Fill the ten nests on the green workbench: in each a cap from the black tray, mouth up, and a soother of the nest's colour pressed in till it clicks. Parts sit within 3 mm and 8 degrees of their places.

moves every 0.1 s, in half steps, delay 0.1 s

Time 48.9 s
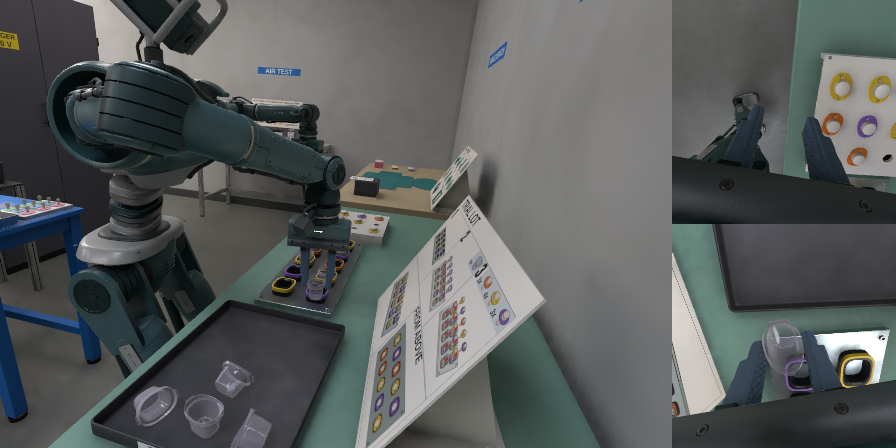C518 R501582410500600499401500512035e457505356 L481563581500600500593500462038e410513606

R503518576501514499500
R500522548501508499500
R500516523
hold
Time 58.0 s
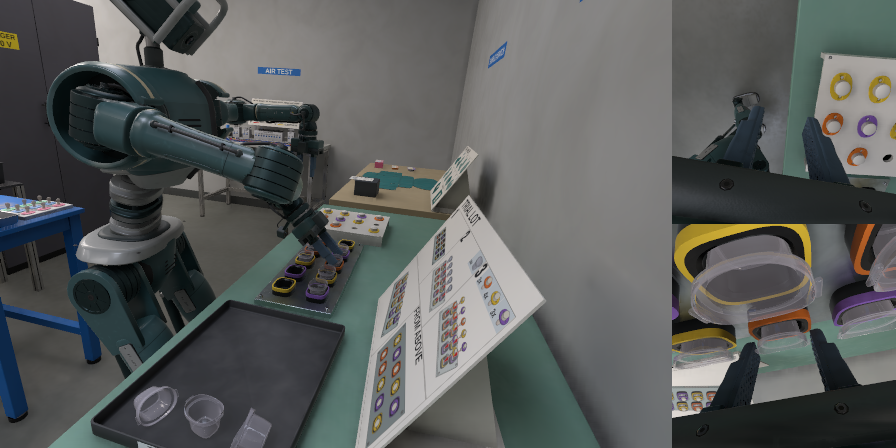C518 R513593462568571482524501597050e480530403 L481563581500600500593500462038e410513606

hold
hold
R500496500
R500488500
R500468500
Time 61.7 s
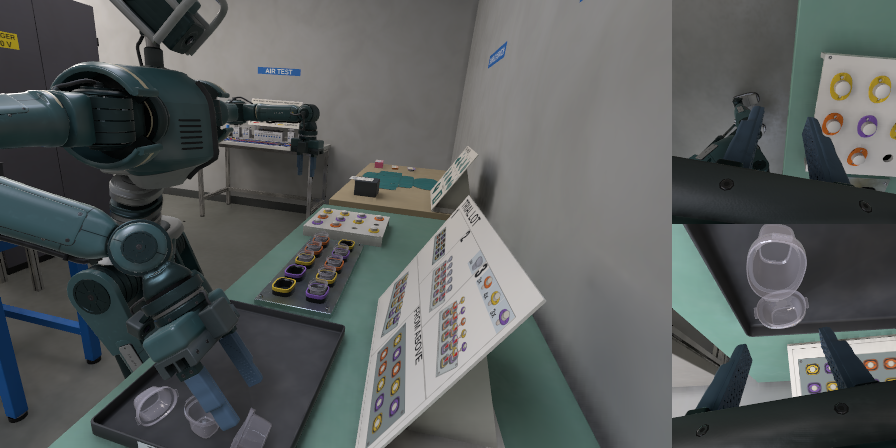C518 R483587340558580483516509598066e383515339 L481563581500600500593500462038e410513606

R504544499
R503550497500502500500
R499542499
R499530501
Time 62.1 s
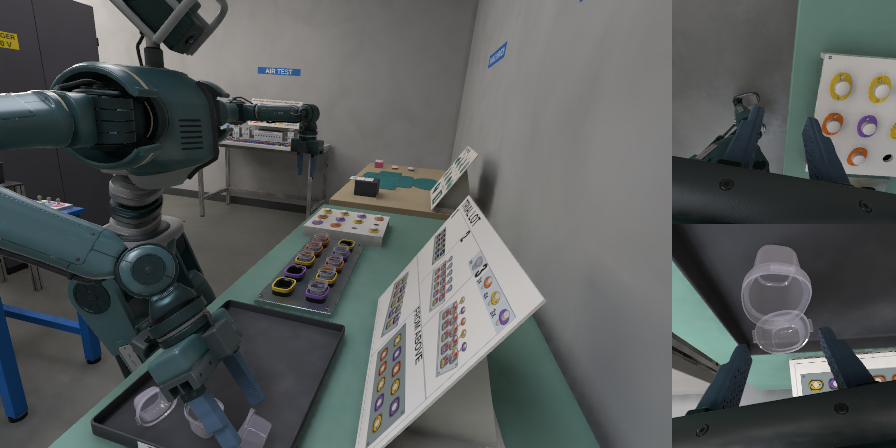C518 R483594339557580482517509598066e387515338 L481563581500600500593500462038e410513606

R500518500500500500478
R500508500
hold
hold
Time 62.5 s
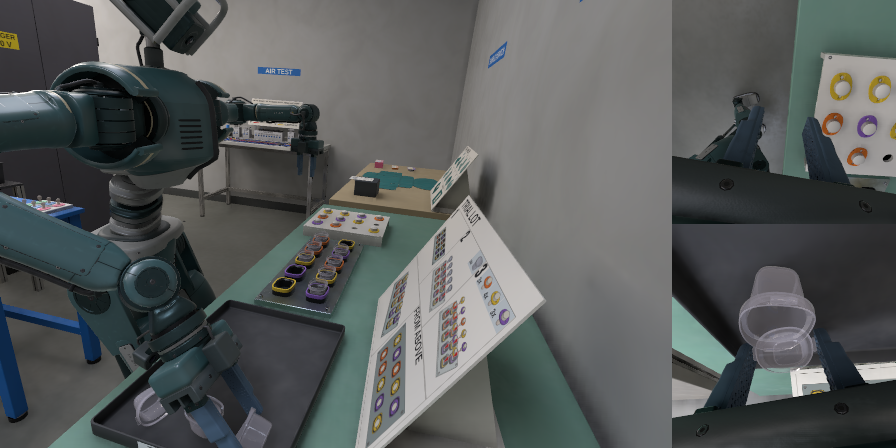C518 R483598339557580482518509598055e389515338 L481563581500600500593500462038e410513606

R500500500
hold
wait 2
R500494500
R500472500
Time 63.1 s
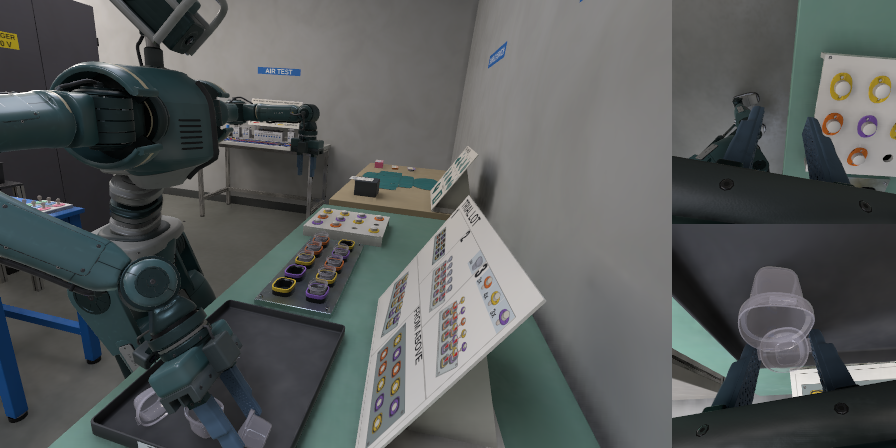C518 R483598339557580482518509598047e389515338 L481563581500600500593500462038e410513606

R500450503
R499436521501502507500
R500432548506502517500
R501448583510504533500
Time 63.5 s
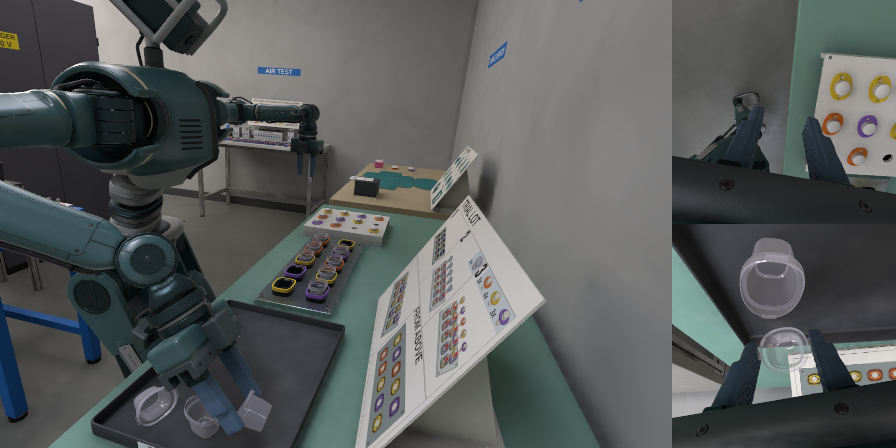C518 R483589341556581482518509598047e386514339 L481563581500600500593500462038e410513606

R500468613513504544500
R500486627514504551500
R499496632516506552500
R497502633516506552500e656492511
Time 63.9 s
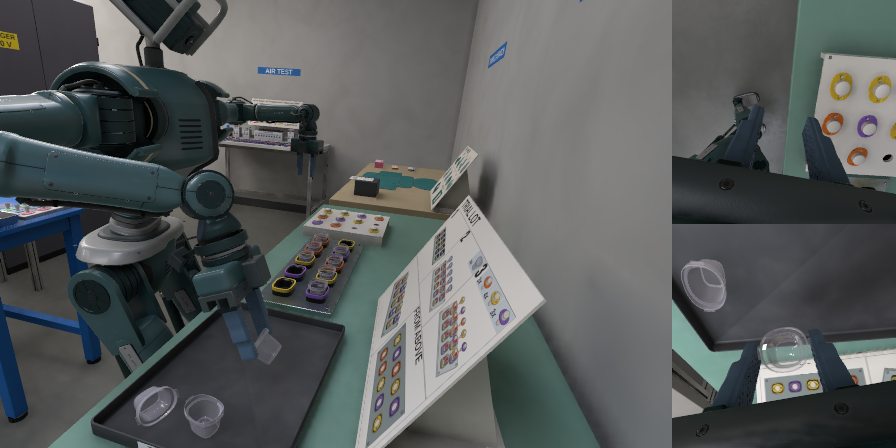C518 R483581362530595489518505598047e401514336 L481563581500600500593500462038e410513606

R497502633514506554500e656488528 Le500502500
R497502630514506554500e653490545
R497502630514504554500e643500558
R496500632516504552500e633506571
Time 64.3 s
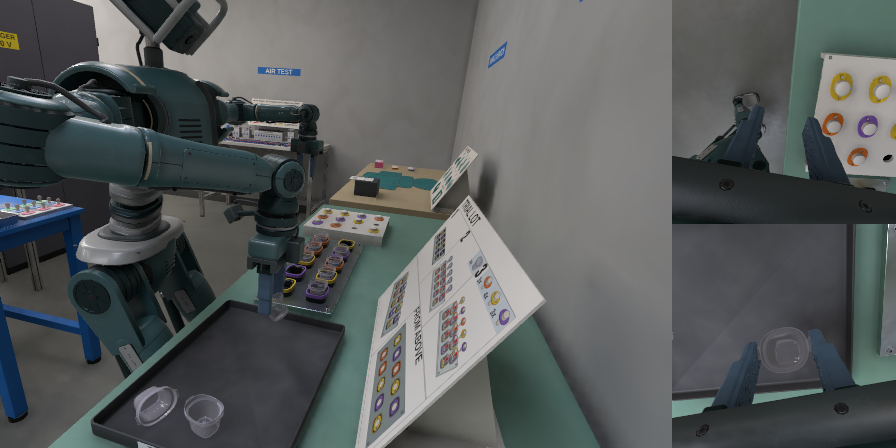C518 R482581390491600500521502598047e434512341 L481563581500600500593500462038e410513606

R494502633514506551500e620512581
R494506627511506551500e605526588
R496512617511504548500e588540590
R497520591510502533500e558534569
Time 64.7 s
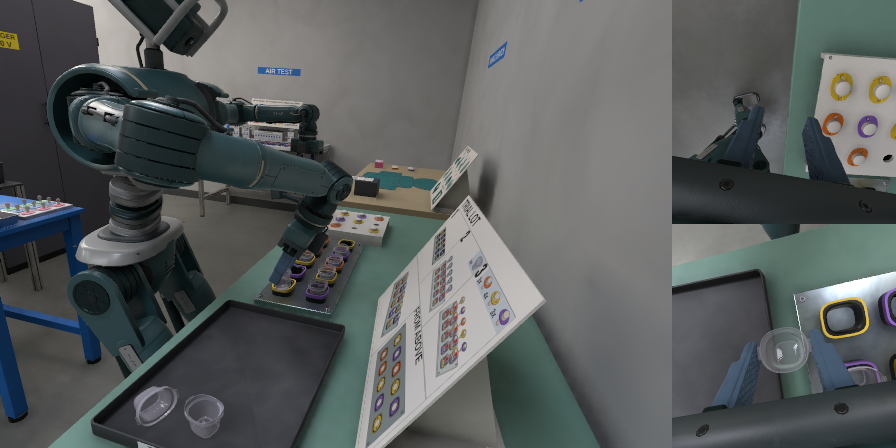C518 R482582418454588510523501597047e460515358 L481563581500600500593500462038e410513606

R497526559506502517500
R497518528
R499506507501500501500
hold
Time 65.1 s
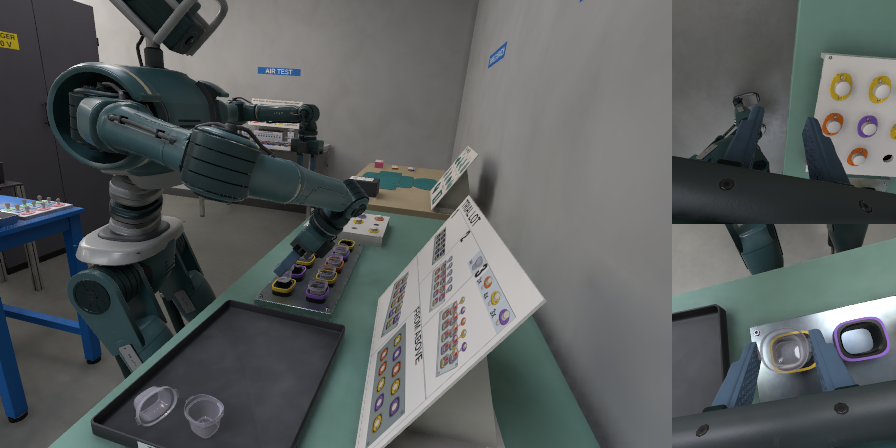C518 R481585432440579514524501597047e469521370 L481563581500600500593500462038e410513606

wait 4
R501500499
hold
hold
hold
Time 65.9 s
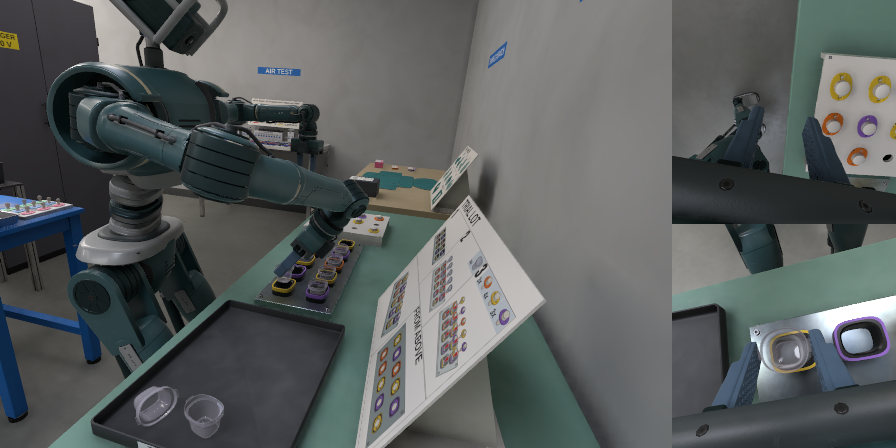C518 R481586432440579515524500597047e469521370 L481563581500600500593500462038e410513606

R499512504
R500524508503500500500
R499528507
R500526503
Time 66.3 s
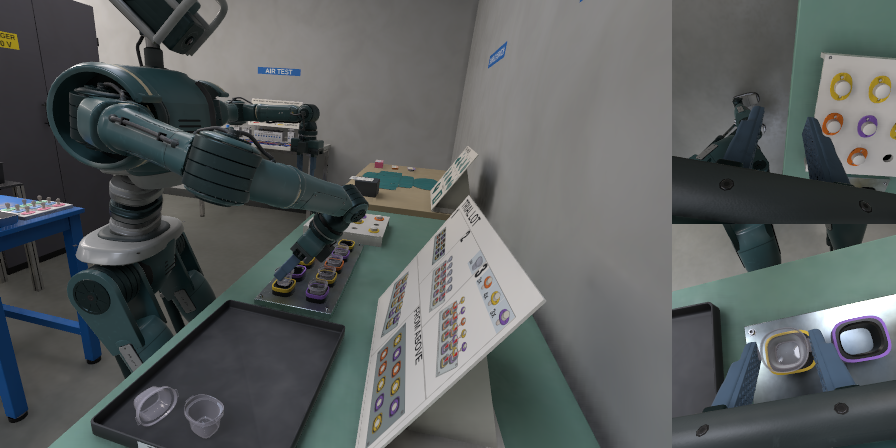C518 R481588432440579515524500597047e469522370 L481563581500600500593500462038e410513606

R500520500
R500512500500500500513
R500506500
hold
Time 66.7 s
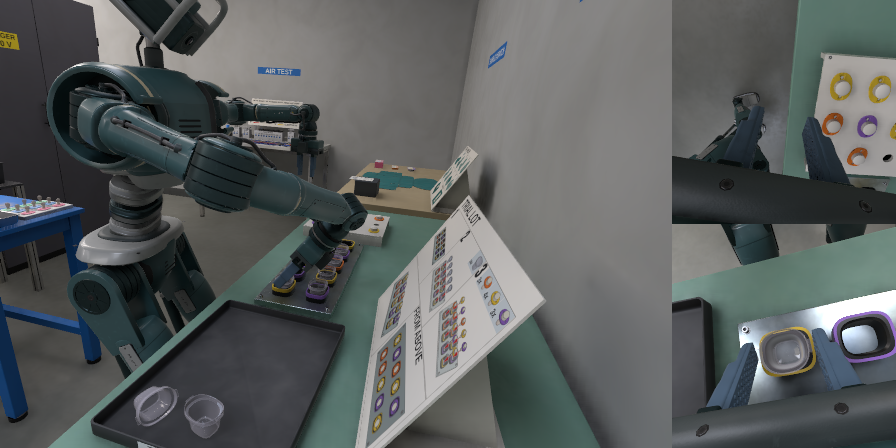C518 R481592433440579516524499597053e469524371 L481563581500600500593500462038e410513606

hold
R500498500
R500496500
R500488500
R500468500
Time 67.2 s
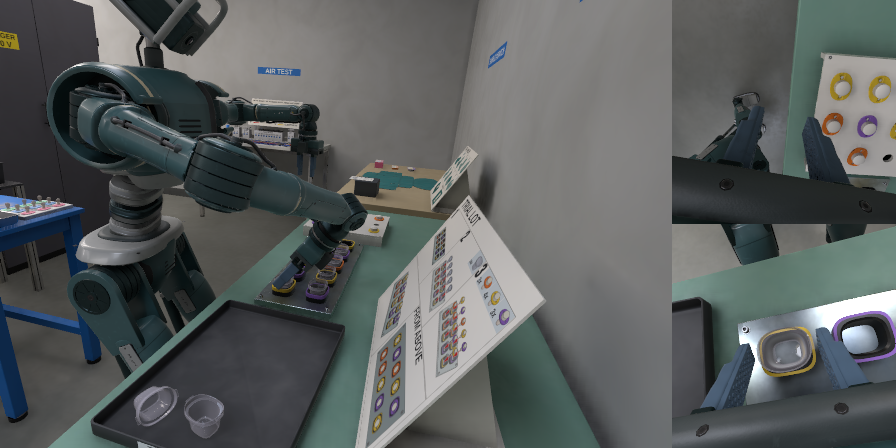C518 R481592433440579516524499597060e469524371 L481563581500600500593500462038e410513606

R500452494
R490452467499504499500
R479462436499508496506
R469476407499510493500
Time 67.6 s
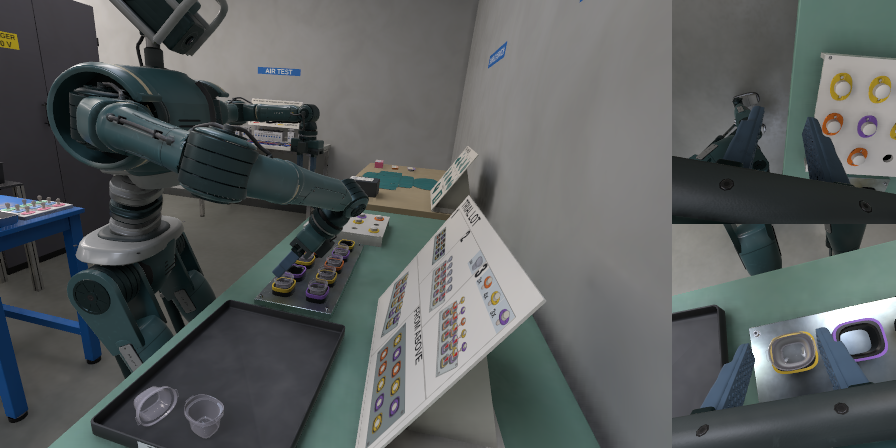C518 R481585432441579516524499597060e467520367 L481563581500600500593500462038e410513606

R463488390499514493500
R459494383500514494500
R459498383500514494500
R460500381500514494500
